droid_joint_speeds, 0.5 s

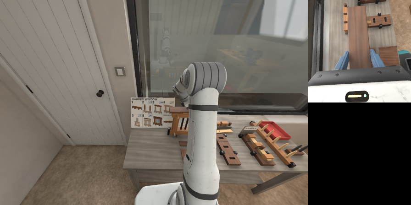R joints 8 29 101 -43 57 -65, 575 -204 1077, -7 -57 -82, -99 11 0, 55. Torso joints 569. Base. Camera 9 142 1613, 78 -8 -62, -10 -100 0

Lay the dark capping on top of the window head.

[0.00, 0.02, -0.03, 0.01, 0.01, -0.01, 0.61, 0.000, 0.000, 0.000, 0.000]
